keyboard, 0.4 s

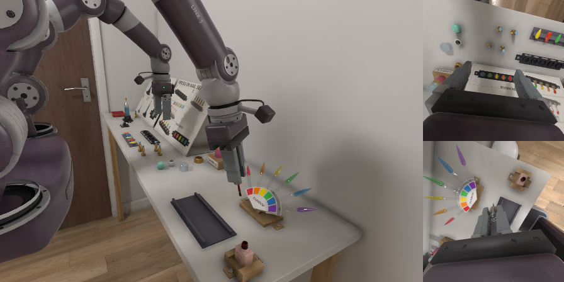R 62 234 456, 23 97 -3, -48 9 -88, 17. L -186 214 910, 0 100 0, -50 0 87, 94. Base. Camera 1231, 1 33 94, 100 -4 0

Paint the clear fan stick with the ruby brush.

R> f13 w90 k2 q8 l10 x5
